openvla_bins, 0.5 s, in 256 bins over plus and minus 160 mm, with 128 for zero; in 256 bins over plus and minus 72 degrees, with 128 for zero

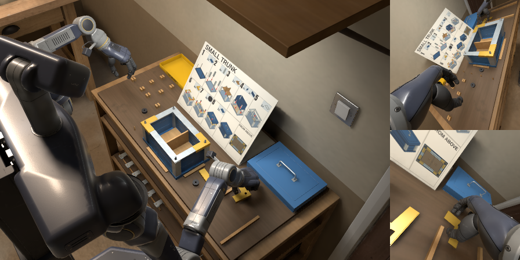R 172 209 1388, 0 65 76, 82 -43 37, 40, tips 15 19 124, 24 74 125, 6 74 125, -10 40 66, -22 39 60. L -284 -220 1512, 0 65 76, -100 -5 5, 33, tips 15 -22 124, 24 -70 125, 6 -71 125, -10 -40 66, -21 -39 60. Base. Camera 1222, 0 -65 -76

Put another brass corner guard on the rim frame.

129 128 128 129 134 135 80 128 135 127 128 124 127 128 123 127 128 128 127 128 128 128 128 128 128 128 128 128 88 128 128 128 128 128 128 128 128 128 128 128 128 128 128 128 128 128 128
